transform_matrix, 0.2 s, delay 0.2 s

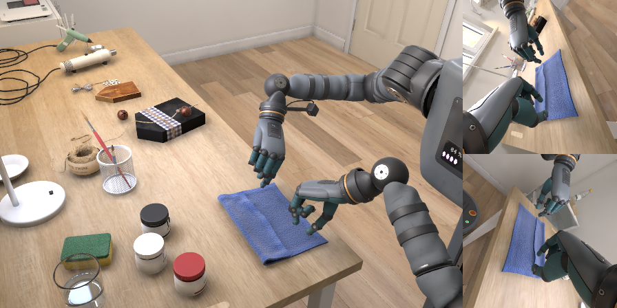R 262 -372 808, 36 -1 -93, 35 93 12, 10, tips 15 29 124, 15 65 126, 6 44 74, -10 40 66, -21 39 59. L 266 -200 808, 36 -1 -93, -29 95 -13, 10, tips 15 -29 125, 15 -65 126, 6 -44 74, -10 -40 66, -22 -39 60. Camera 704 303 1457, -38 -72 -58, -88 47 0
right matrix: -0.867 0.350 0.356 0.262 0.369 0.929 -0.014 -0.372 -0.335 0.120 -0.935 0.808; gripper: 0.010; thumb: 0.015 0.029 0.124; index: 0.015 0.065 0.126; middle: 0.006 0.044 0.074; ring: -0.010 0.040 0.066; little: -0.021 0.039 0.059
left matrix: -0.887 -0.289 0.361 0.266 -0.315 0.949 -0.014 -0.200 -0.339 -0.126 -0.933 0.808; gripper: 0.010; thumb: 0.015 -0.029 0.125; index: 0.015 -0.065 0.126; middle: 0.006 -0.044 0.074; ring: -0.010 -0.040 0.066; little: -0.022 -0.039 0.060

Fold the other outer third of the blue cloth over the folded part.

right matrix: -0.926 0.371 0.067 0.234 0.372 0.928 -0.002 -0.370 -0.063 0.023 -0.998 0.803; gripper: 0.011; index: 0.015 0.065 0.125; little: -0.022 0.039 0.059
left matrix: -0.948 -0.311 0.069 0.239 -0.312 0.950 0.001 -0.199 -0.066 -0.020 -0.998 0.803; gripper: 0.011; thumb: 0.015 -0.029 0.124; middle: 0.006 -0.044 0.073; little: -0.021 -0.040 0.059
